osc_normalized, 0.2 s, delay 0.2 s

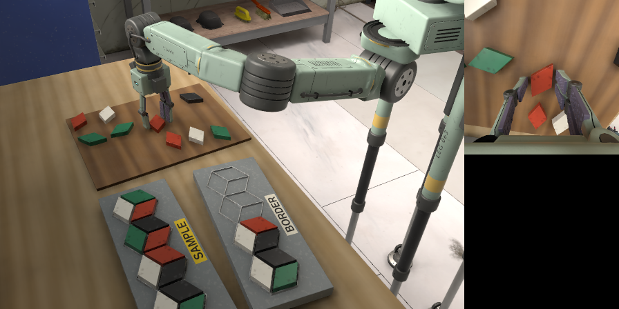R 757 -174 34, 0 0 -100, -89 -46 0, 50. Camera 785 835 712, -17 -76 -63, -97 23 0

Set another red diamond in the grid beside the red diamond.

[0.000, 0.000, 0.000, 0.000, 0.000, 0.000, 0.90]
